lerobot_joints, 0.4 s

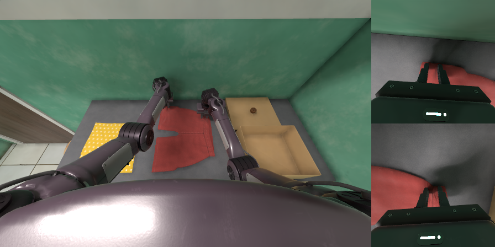R joints 24 -3 -12 71 -9 -90 21, 585 -121 16, 10 -1 -99, 0 -100 1, 23. L joints 48 -12 -1 33 30 -74 -20, 671 133 15, 10 0 -99, 0 -100 0, 22. Torso joints 755. Base. Head 0 58. Camera 124 0 672, 53 0 -85, 0 -100 0
{"right_j1.pos": 24.2, "right_j2.pos": -3.2, "right_j3.pos": -11.6, "right_j4.pos": 71.2, "right_j5.pos": -8.7, "right_j6.pos": -89.6, "right_j7.pos": 20.5, "right_grip.pos": 21, "left_j1.pos": 48.3, "left_j2.pos": -11.8, "left_j3.pos": -1.4, "left_j4.pos": 33.3, "left_j5.pos": 29.8, "left_j6.pos": -74.3, "left_j7.pos": -19.8, "left_grip.pos": 20, "t1.pos": 755.5, "forward.pos": 0.0, "left.pos": 0.0, "turn_left.pos": 0.0, "pan.pos": 0.0, "tilt.pos": 58.0}

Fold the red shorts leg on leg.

{"right_j1.pos": 24.4, "right_j2.pos": -3.6, "right_j3.pos": -12.0, "right_j4.pos": 70.4, "right_j5.pos": -8.4, "right_j6.pos": -89.1, "right_j7.pos": 20.8, "right_grip.pos": 8, "left_j1.pos": 48.8, "left_j2.pos": -12.3, "left_j3.pos": -1.5, "left_j4.pos": 32.0, "left_j5.pos": 29.6, "left_j6.pos": -73.6, "left_j7.pos": -19.0, "left_grip.pos": 10, "t1.pos": 755.1, "forward.pos": 0.0, "left.pos": 0.0, "turn_left.pos": 0.0, "pan.pos": 0.0, "tilt.pos": 58.0}
